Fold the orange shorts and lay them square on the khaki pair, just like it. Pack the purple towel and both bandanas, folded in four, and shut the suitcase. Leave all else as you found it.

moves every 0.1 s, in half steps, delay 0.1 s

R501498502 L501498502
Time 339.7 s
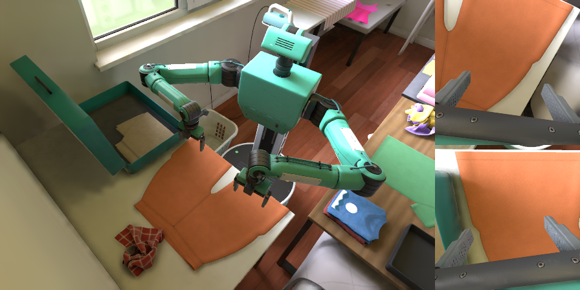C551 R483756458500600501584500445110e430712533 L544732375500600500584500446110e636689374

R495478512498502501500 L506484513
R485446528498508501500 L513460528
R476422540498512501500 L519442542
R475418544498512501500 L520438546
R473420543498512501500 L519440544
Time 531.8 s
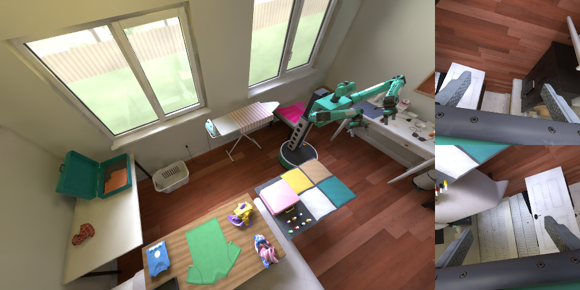C552 R797781464500557418600500500110e708734489 L887783502529582450586500550108e934738599

B499471500
B499469501
B499465501
B499462501
B498458501
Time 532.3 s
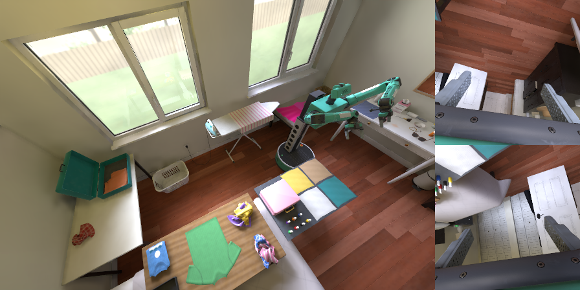C552 R782781457500557418600500500110e695734482 L873783496529582450586500551108e920738593

B498455501
B498452501
B498450501
B498447502
B498444502
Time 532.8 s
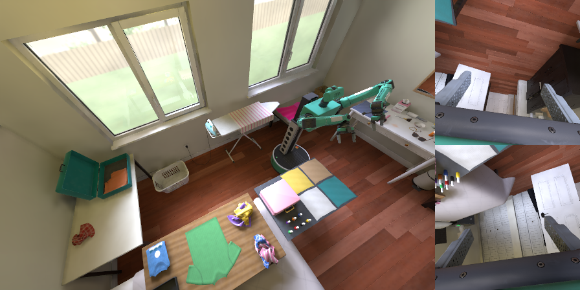C552 R760781448501557418600500501110e673734473 L850783487529582451586500551108e898738584

B498442501
B497440501
B497437501
B497435502
B498432502
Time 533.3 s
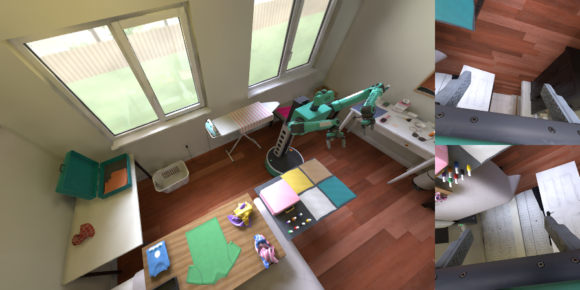C552 R732781435501557418600500501110e645734460 L822783475529582451586500551108e870738573

B498431502
B497430501
B497428501
B497427502
B497425502
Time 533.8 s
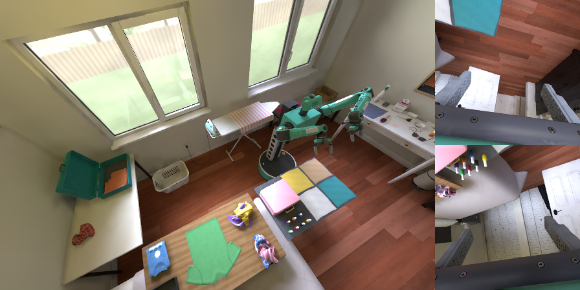C552 R699781420502557418600500502110e613734445 L789783460530582451585500552108e837738559

B497424502
B497423502
B497422502
B497421502
B497421502
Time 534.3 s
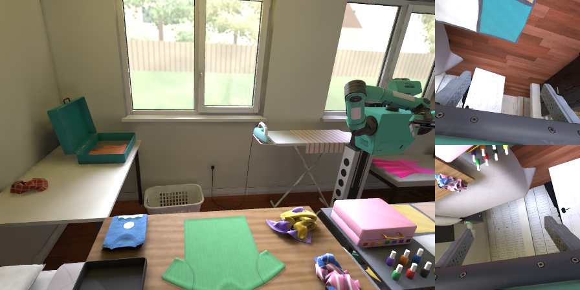C521 R762590529479557421596499474110e686543577 L859591543515582445597500526108e933546624

B497420502
B497420502
B497421502
B497421502
B497421501
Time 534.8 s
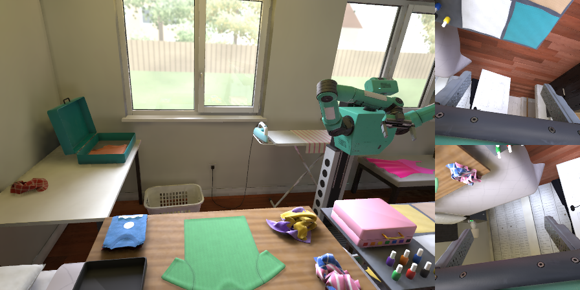C521 R721590523479557421597499474110e645543571 L818591537515582445596500527108e892546619

B496421502
B496422502
B497422502
B498424501
B497425502
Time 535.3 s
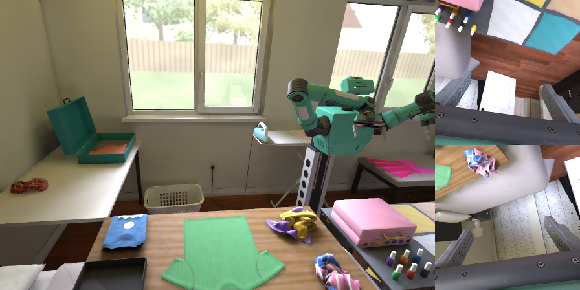C521 R681589517480557420597499475110e605543564 L778591532515582445596500527108e852546614

B497426502
B497428502
B497429501
B497431502
B498433502
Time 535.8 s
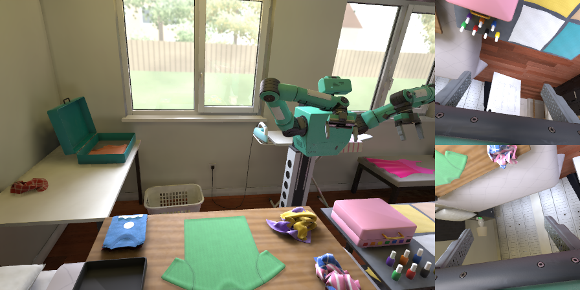C521 R648590512480557420597499476110e568543558 L745591527516582445596500528108e814546609

B498435502
B497437501
B497439501
B498441501
B498444501
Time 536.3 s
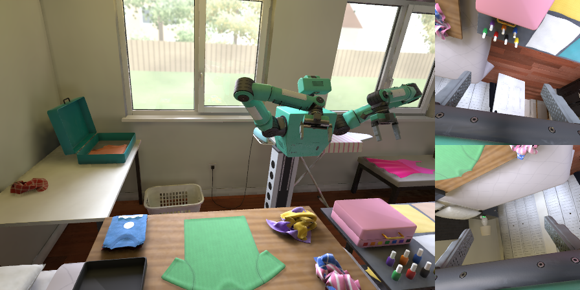C521 R612590506481557420597499476110e535543552 L709591522516582445596500528108e780546604

B498447502
B498450502
B498452501
B498455501
B498458501
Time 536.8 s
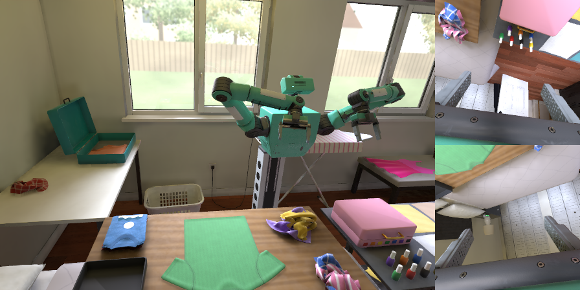C521 R589590502481557420597499477110e508543547 L686591518516582445596500529108e753546601

B498462501
B499465500
B499468501
B499471501
B499475501
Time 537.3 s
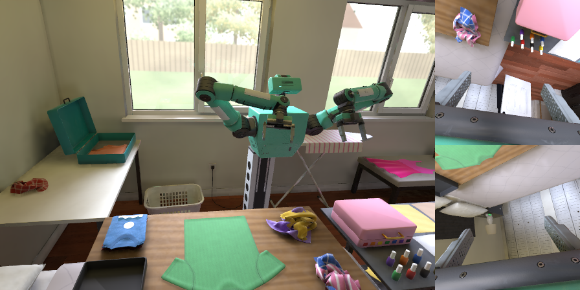C521 R568590498481557420597499477110e488543543 L665591515517582445596500529108e734546598

B499478500
B499481500
B499485500
B500489501
B500492501
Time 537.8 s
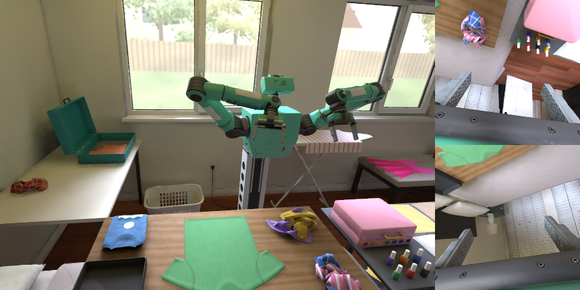C521 R558590496482557420597499477110e478543541 L655591513517582445596500529108e723546596

hold
hold
hold
hold
hold
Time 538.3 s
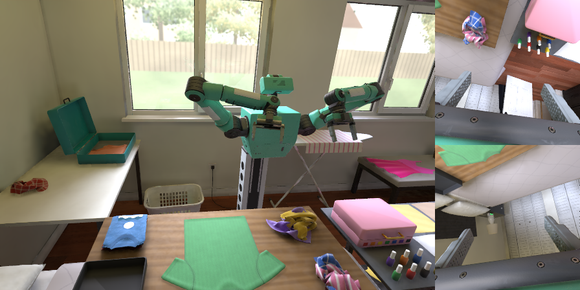C521 R557590496482557420597499477110e476543541 L654591513517582445596500529108e721546596

hold
R507528514514492501500 L491524512508504500500
R515558526526484502497 L487550522516510502500
R518572531532482503500 L486562526520512502500
R520570531534482501500 L486560526522512503500
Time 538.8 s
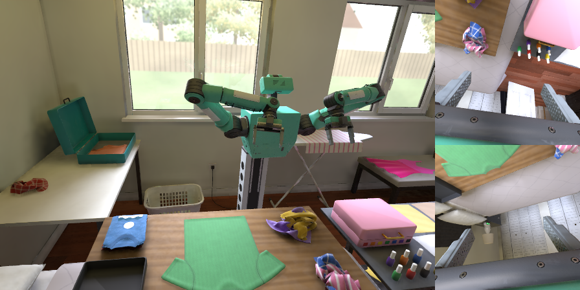C521 R559597499487566426599503484107e476545539 L652598516514586451597499525108e722548594

R519568533534482501500e501524478 L484560525522512503500e502514480
R517568534533482501500e501524478 L484560527522512503500
R517570534532480503500e504530472 L484558527520512502500
R517568534534480501496e505534470 L486558528520512502500
R517568533534482501500e506534471 L486560526522512503500
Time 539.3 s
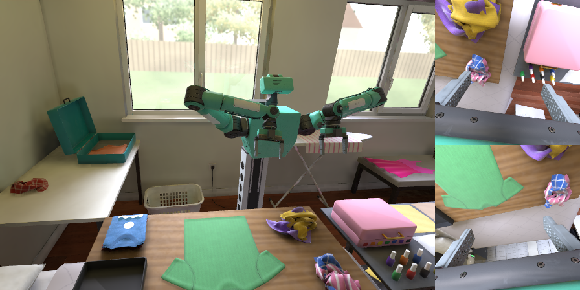C521 R565616507495585448600507503107e476552532 L648614522507594467599497514108e723552589

R517566533534482501496 L486560526522512503500
R519566535532482503500 L486558528520512502500
R517566534533482501500 L486556528520512502500
R517566536533480501500 L486558528522512503500
R515564534534480501500e515542469 L484560527522512503500
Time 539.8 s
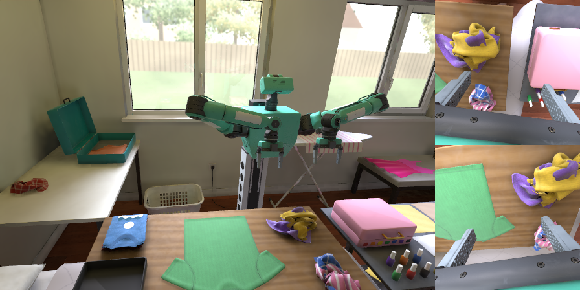C521 R569634516500597476598505521101e478561524 L645630528502599485600498502108e723558582

R515564534534482503500e521540468 L484558527520512502500e491522465
R515560532530484503497e521542468 L488554526520510502500e491520467
R509538523518488500500e515532479 L492532517512506501500
R504512511508496500500e504512493 L496510507
hold
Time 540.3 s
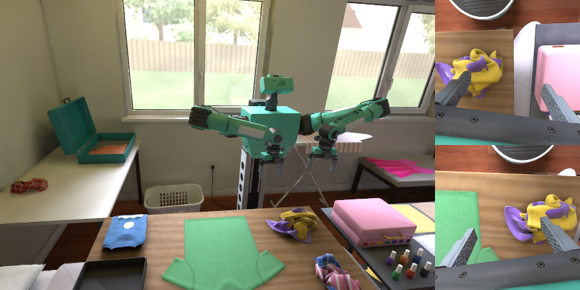C521 R573648522500600500594500535098e483571517 L642643533500600500600500494108e721563575

L499498504500500500500
hold
hold
hold
hold
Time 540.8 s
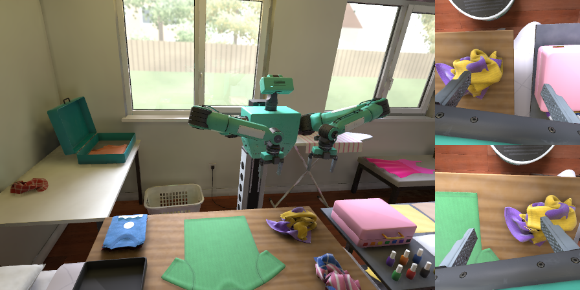C521 R573648522500600500594500535098e483571517 L642643533500600500600500494108e721564574

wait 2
R500532492500502500491 L497510495500498500496
R502564482500506500482 L492524488500496500491
R501580476500508500500 L489532483500494500500
R502578474498508500491e517538479 L490530481500494500494
R501576478498508500500e516536481 L489530485500494500500
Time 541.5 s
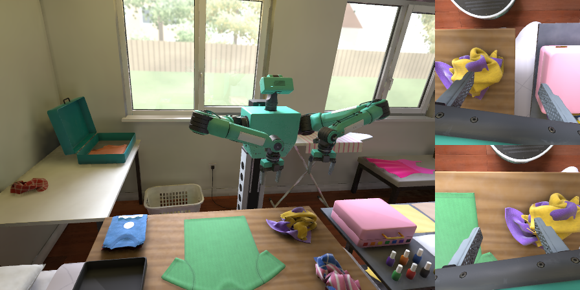C521 R573658519500600500595500532080e484577513 L641647531500600500600500497099e720565571

R502576480500508500491e515540481 L490530488498496502495
R503576478500508498500e514544483 L490530488500494502500
R503578478498508498491 L491530484500494500494
R503578476498508500500 L489530483500494500500
R503576478500508500490 L489530485500496500495
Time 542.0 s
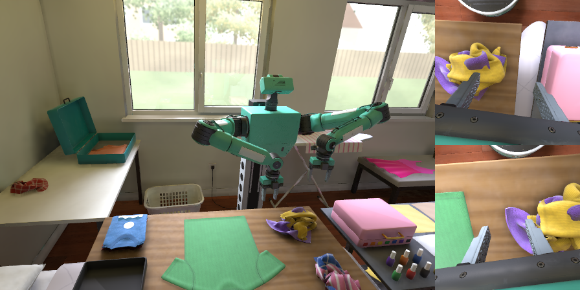C521 R574679513500600500597500525053e488587509 L639655526500600500600500502082e716568565

R503576478500508500500 L491530486498494500500
R502572480498508500500 L490528488
R501560488e514536491 L493516492500496500500
R499546496e516526493
R500536500e513522495
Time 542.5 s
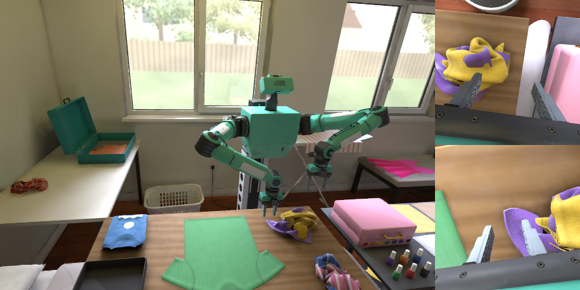C521 R574699507500600500598500518043e493599505 L636663522500600500600500506077e713572559

R500536502e509522496 Le498496500
R500536502
R500534502
R500522502
hold
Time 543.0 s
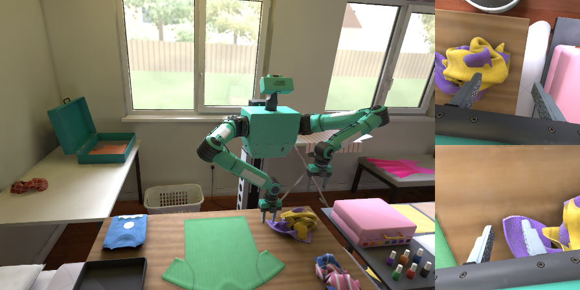C521 R574708507500600500598500518043e495605504 L636663522500600500600500507077e713571559

hold
hold
R500500502500500500493
hold
hold
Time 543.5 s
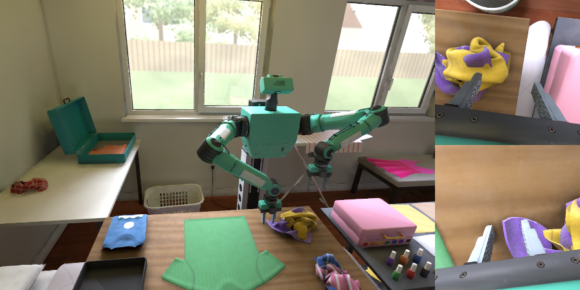C521 R574710507501600499598500518037e495606504 L636663522500600500600500507077e713571559

R498500502502500500493
hold
R498500502500500502500
hold
R499500504500500502492
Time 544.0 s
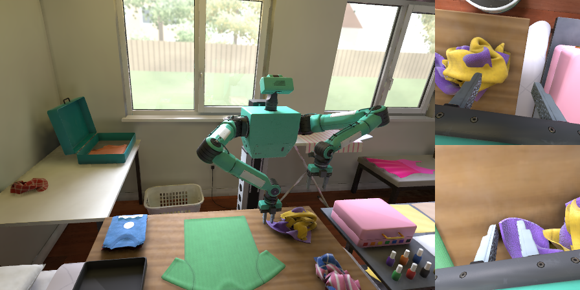C521 R574710507501600500598499518030e495606504 L636663522500600500600500507077e713571559

R499500504500500500500
hold
hold
R498502502500500500490
R498502502500500502490
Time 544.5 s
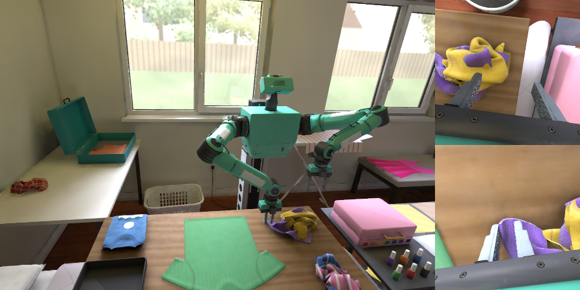C521 R574710507501600500598499519022e495606504 L636663522500600500600500507077e713571559

hold
hold
hold
R500500502500500500495
hold
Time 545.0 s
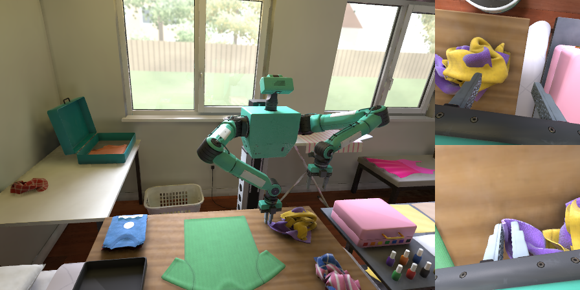C521 R574710507500600499598500519012e495606504 L636663522500600500600500507077e713571559

hold
hold
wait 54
R485488503
R473474502
R467466501500500500495
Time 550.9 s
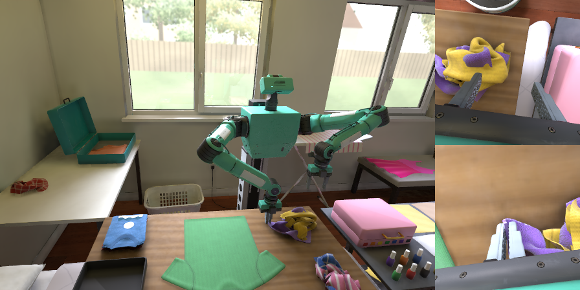C521 R573709507500600499598500519005e494605505 L636663522500600500600500507077e713571559

R467464501
R465466500
R465468500
R463468500
R464468498
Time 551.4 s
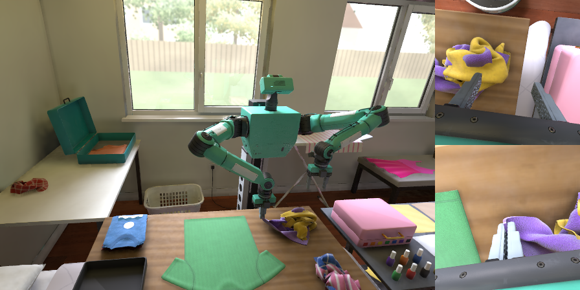C521 R565701507500600499598500519002e484600509 L636663522500600500600500507077e713571559

R463470500e465480521
R465470500e467480521
R465468500e466484523
R467470499e471488522
R480480500e483488513
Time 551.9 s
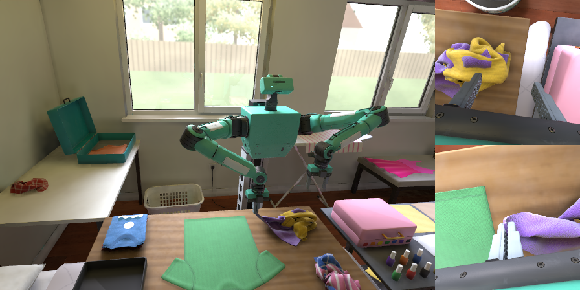C521 R555693506500600500598500519002e473595515 L636663522500600500600500507077e713572559

Re495496503
hold
hold
hold
hold
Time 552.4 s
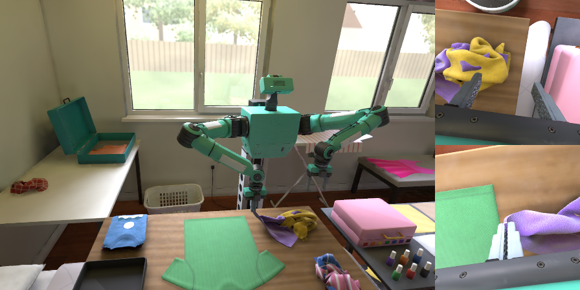C521 R552691506500600500598500519002e470593517 L636663522500600500600500507077e713571559

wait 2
R509468504498500500500 L508494510496510501503
R519436506496500499500 L516490520491520502505
R525418508494500499500 L523486528489524502500
R525420510494500501500e512456503 L522486529489524502503
R523420505494500501500 L521486527490524500500
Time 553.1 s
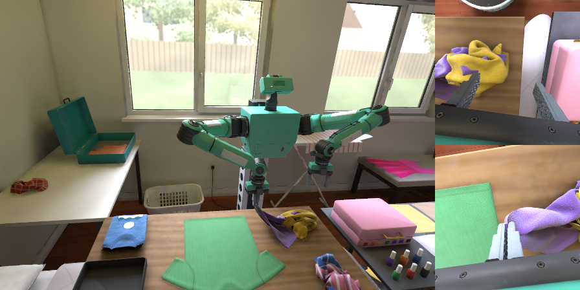C521 R556680506501600497598499519002e470588518 L639661525499600496600501495082e717571564

R525422506494500499500 L519488525490524500500
R523422505496502499500 L519488525490524500500
R523422505494502499500 L519486525491524502504
R518420502488500497500e506458511 L519486525491522504500e533504546
R513420499482500498500e500456516 L518490520489520506500
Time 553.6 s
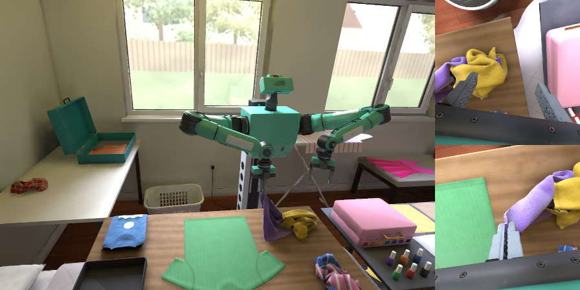C521 R562660507502600492598500518002e472578520 L644658531496599487596500473089e726572574

R509418496480500498500e498458520 L518490518489520506500
R508420493480500496500e497462522 L518490518489520506504
R508420493480500496500 L518490518488520508500
R508418493480500498500 L516490518488520508500
R510418494480500498500 L518490518489520506500
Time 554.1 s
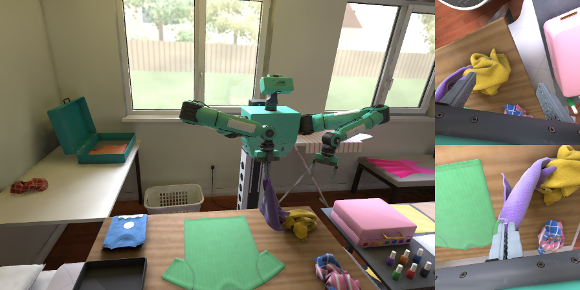C521 R565639506505597475598500518002e471567525 L649656536487597478590502456093e735576589

R510418494480500496500 L518490518489520506504
R507418495480500496500e499464524 L516490518488518508500
R507418495480500496500e503462525 L516490520488518508500
R509418496480500498500 L516490520489520506500
R510418494480500498500 L516490518489520506504
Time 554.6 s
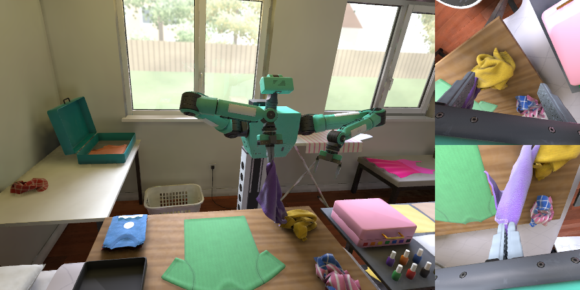C521 R567619504508592460598500518002e471558532 L653654540478593472581502442097e743584606

R506420491478500497500 L512488511488518508500
R503420486477500495500e497474524 L507488506490518510500
R499418485477500495500 L503488503492520510500
R499418487477500495500 L503486503491520512504
R501420488474500496500 L503486503491518512500
